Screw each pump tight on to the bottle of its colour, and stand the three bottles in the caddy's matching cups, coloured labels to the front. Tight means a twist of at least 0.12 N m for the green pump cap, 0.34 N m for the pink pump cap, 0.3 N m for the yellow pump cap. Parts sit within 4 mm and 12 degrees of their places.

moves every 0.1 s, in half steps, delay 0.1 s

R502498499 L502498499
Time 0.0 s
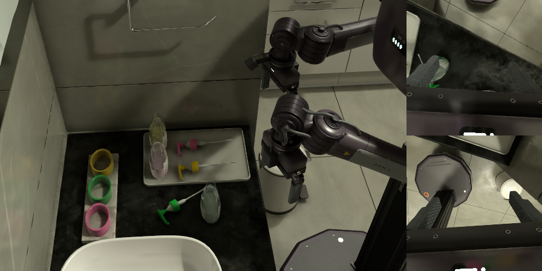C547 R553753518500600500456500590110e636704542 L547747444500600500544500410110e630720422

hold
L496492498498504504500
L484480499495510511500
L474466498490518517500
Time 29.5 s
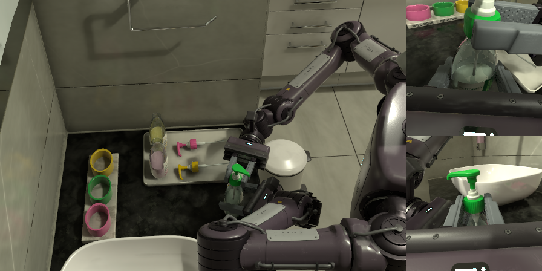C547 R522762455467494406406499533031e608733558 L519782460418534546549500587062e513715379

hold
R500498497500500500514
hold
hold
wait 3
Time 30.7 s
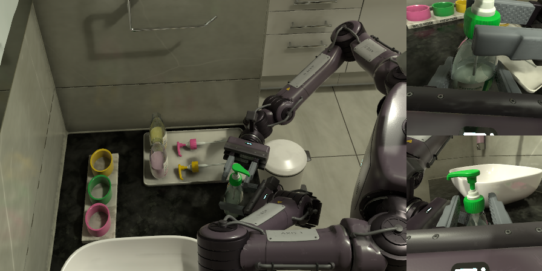C547 R522762456467494406406499533045e608733558 L519782460418534546549500587062e513715379

R516490537520500511500
R516482533538498520500
R509472520559496529500
R506466508573490535500e502426510
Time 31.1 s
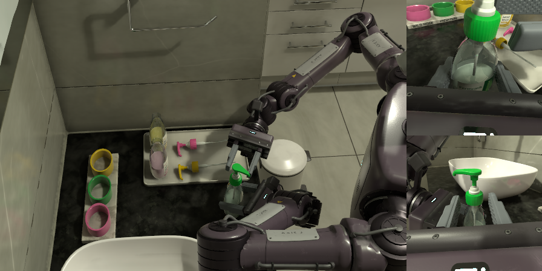C547 R525760463467506406406486532045e615725561 L519782461418534546549500587062e513715379

R505466504578482536500 Le498494501
R505464507580474534500
R506462508579466533500
R505468507573460532500
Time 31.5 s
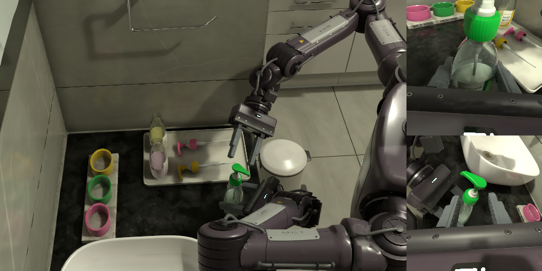C547 R526753465471549418413451501045e613709561 L519782460418534546549500587062e513715380

R502472503567450534500
R502482499557438540500
R500492493549426546500
R499500488542418546500e459446463
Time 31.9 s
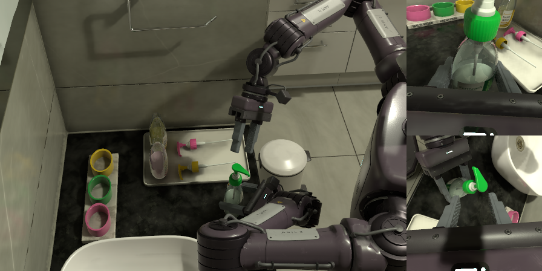C547 R526747467479578441440442445045e601693555 L519782460418534546549500587062e513715380

R498502487539414546500e465446461
R498500487535412544500e470450460
R499500488535408539500e470450457
R499502488535406536500e470452453
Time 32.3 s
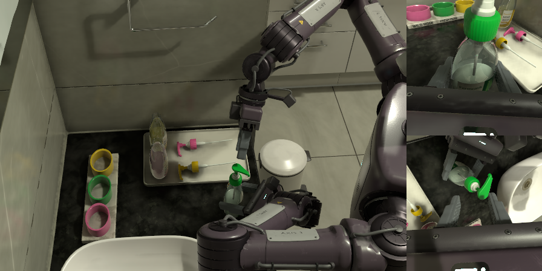C547 R526747464484588455507455411045e594681547 L519782460418534546549500587062e513715379

R499502488533404533500e473452448
R499500488532404529500e477452446
R499498488530404525500e478452440
R499500488529402521500e483454437
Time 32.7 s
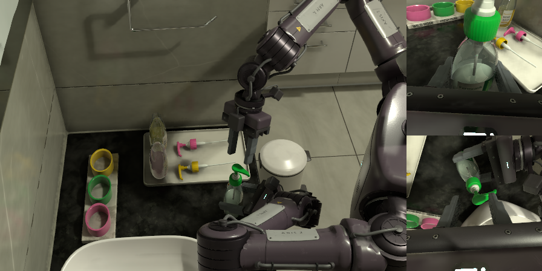C547 R525748462489594469574487434045e589670536 L519782460418534546549500587062e513715380

R498500490528398519500e485456433
R498500490526398516500e487458429
R498500490524398510500
R500500490523398506500
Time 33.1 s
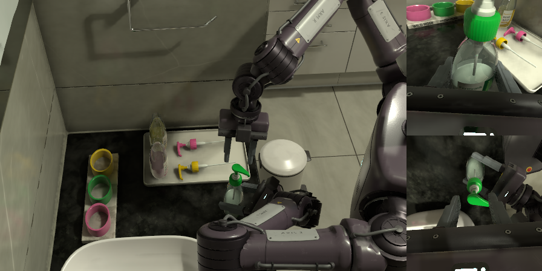C547 R524748460494598483600507504045e586660521 L519782460418534546549500587062e513715380

R500500490522400504500
R500512493518410502500
R501530494513428498500
R500548497509450499500
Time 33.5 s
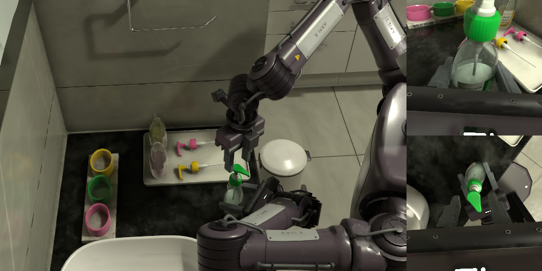C547 R523749458499600497571503571045e585653506 L519782460418534546549500587062e513715380

R502564499503468500500
R503562500500482500500
R503544500500490500500
R503522500498494501500
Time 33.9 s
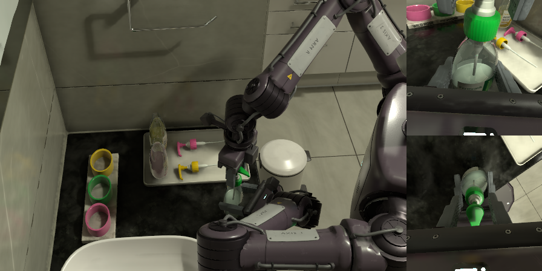C547 R523762458500600500548500587045e579656501 L519782460418534546549500587062e513715380

R503508500
R503500500
hold
hold
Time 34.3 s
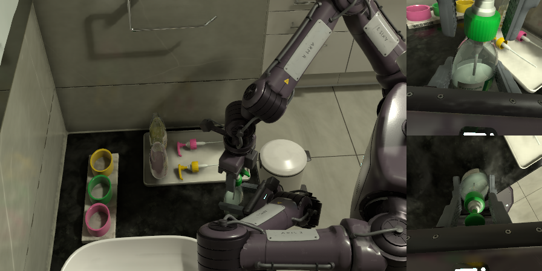C547 R523765457500600500546500589045e578657501 L519782460418534546549500587062e513715380

hold
hold
R502498503
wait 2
R503500500
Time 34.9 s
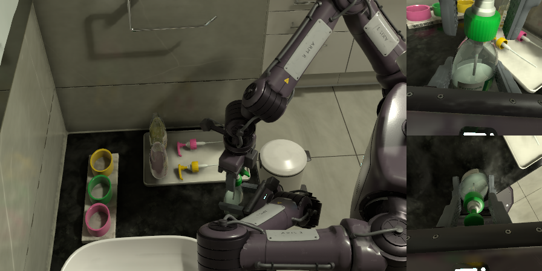C547 R523765458500600500546500589045e578657501 L519782460418534546549500587062e513715380

hold
R503500500500500500460
R503498500500500500460
R503498500500500500460
hold
R503498500500500500465
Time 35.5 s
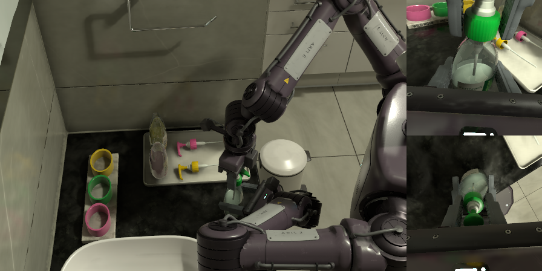C547 R523765458500600500546500589032e578657501 L519782460418534546549500587062e513715380

hold
R503500500500504500500
R503500500500522500500
R502498499502546499500
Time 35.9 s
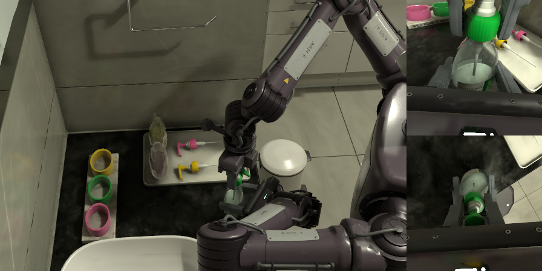C547 R523765458500600500549501587031e578657501 L519782460418534546549500587062e513715380

R502498499500574500500
R502500499501594502500
R503500500500604500500e484522516
R503500500500606500500
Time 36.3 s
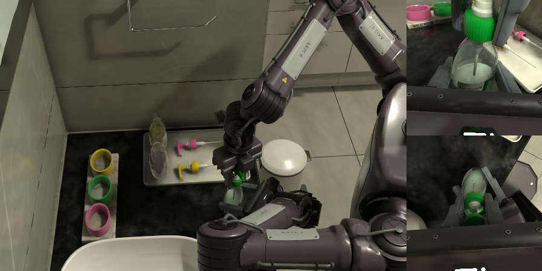C547 R523765458500600500589500545031e575661505 L519782460418534547549499587062e513714380

R503500500500606500500
R503500500500606500500
R503500500500606500500
R503500500502606499500
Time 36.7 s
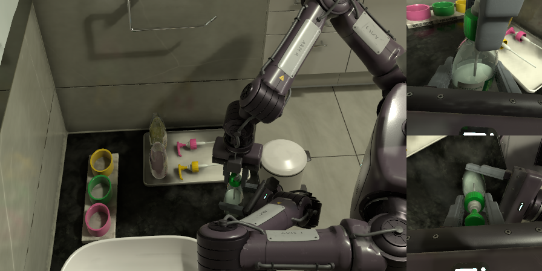C547 R523765458500600499594500467031e572666510 L519782460418534547549499587062e513715380

R503500500502606499500
R502500499502606499500e486522508
R503500500502606499500
R503500500500606500500
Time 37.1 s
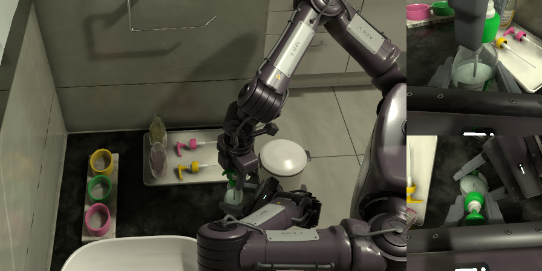C547 R523765458500600500542500409031e569671513 L519782460418534547549499587062e513715379

R503500500500606500500e489518505
R503500500502606499500e495502493
R503500500502604499500
R503500500502604499500e495500493
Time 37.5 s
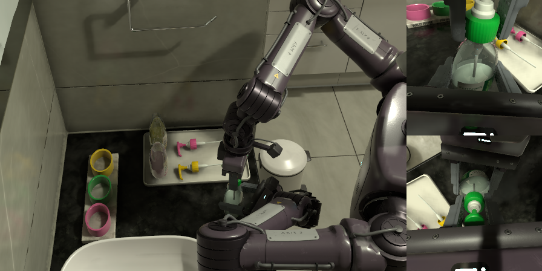C547 R523766458499600499464499407031e568675515 L519782460418534547549499587062e513715379

R503500500502606499500e497498492
R503500500502606499500e499496491
R503500500502606499500e497502495 L502498499497500502500
R503500500502606499500e498498494
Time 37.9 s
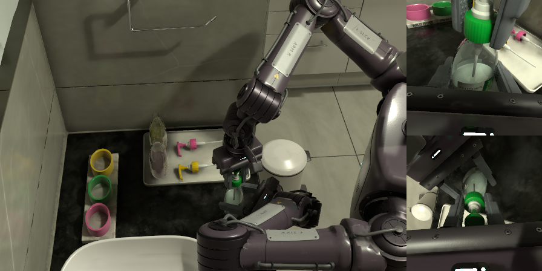C547 R523766458499600500408499461031e568675515 L519782460418534547549499587062e513715380

R503500500502606499500e497502495
R504500499502606499500e497502495 L503498500
R504500499502606499500e495504496
R503500500499606498500e497500495
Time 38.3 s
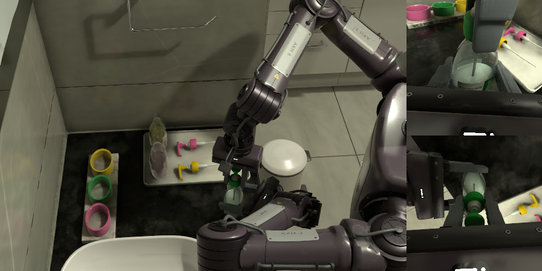C547 R523766458499600500408499539031e567675515 L519782460418534547549500587062e513715379

R503500500499606498500e498500497
R503500500500598500500
R504500499502560499500
R503500500500522500500
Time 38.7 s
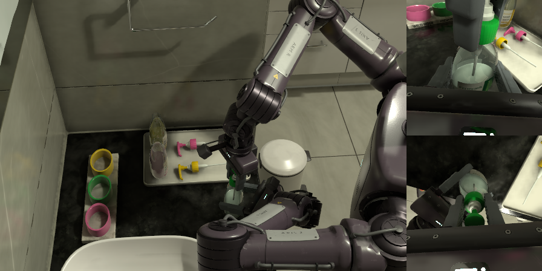C547 R523766458499600500458500591031e567676515 L519782460418534546549500587062e513715380

hold
hold
R504500499502500499510
hold
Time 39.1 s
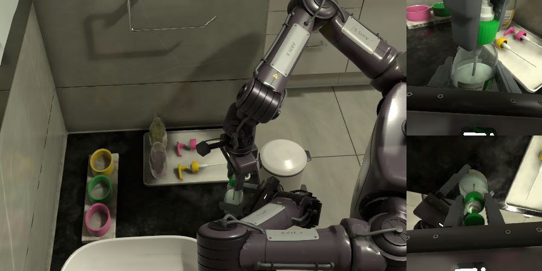C547 R523766458499600500462500592031e567677516 L519782460418534546549501587062e513715380

hold
hold
hold
R500498500
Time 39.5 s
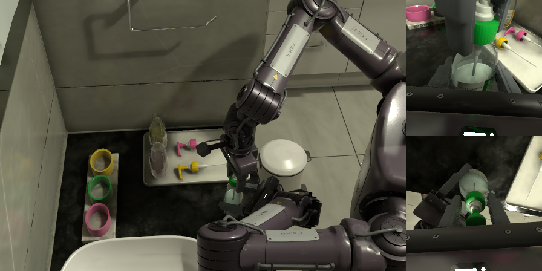C547 R523766458500600500462500592041e566677515 L519782460418534546549501587062e513715379

R500498500500492500500
R503498500500454500500e505488494 L503498500502500499500
R503498500500414500500
R503498500500396500500e510476486
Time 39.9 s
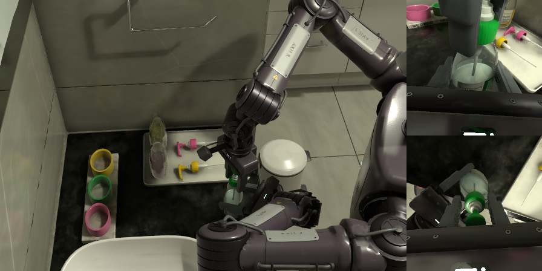C547 R523766458500600500441500581041e567675515 L519782460418534546549500587062e513715379

R503498500500394500500
R503498500500394500500
R503500500500394500500e512476482
R503500500500392500500
